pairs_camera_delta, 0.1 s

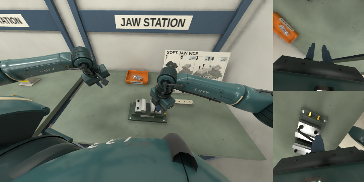R 114 94 477, 2 68 73, 50 62 -60, 0. L -189 -40 520, 2 37 93, -83 52 -19, 24. Base. Head 20 46. Camera 521, 0 -69 -72

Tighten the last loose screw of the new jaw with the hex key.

R: position x=-32 y=-4 z=+5 rotation rx=-0.6 ry=-1.9 rz=-0.1 | L: position x=-2 y=+0 z=+0 rotation rx=+0.0 ry=+0.1 rz=-0.1 | base forward=+0 left=+0 turn_left=+0.0
